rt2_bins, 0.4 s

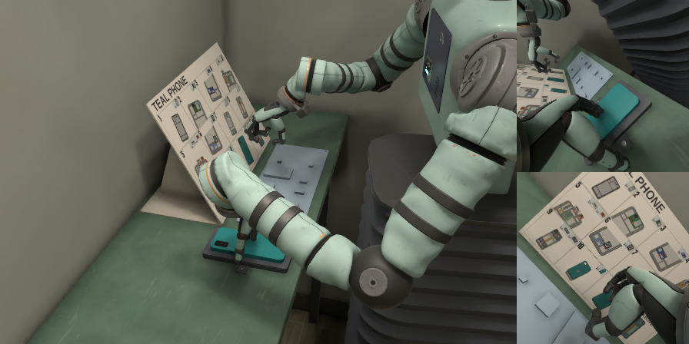R 386 -203 95, -1 -1 -100, 99 -14 -1, 19, tips 14 18 91, 14 61 91, 5 36 62. L 391 124 45, 2 15 -99, 14 98 15, 78, tips 13 5 104, 18 -84 105, 3 -87 107. Base. Camera 279 937 695, 9 -86 -51, -99 -11 1

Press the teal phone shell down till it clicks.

0 128 128 128 128 128 128 195 128 128 128 128 128 128 128 128 128 130 137 182 128 128 128 2 128 131 127 128 126 128 128 128 127 128 128 128
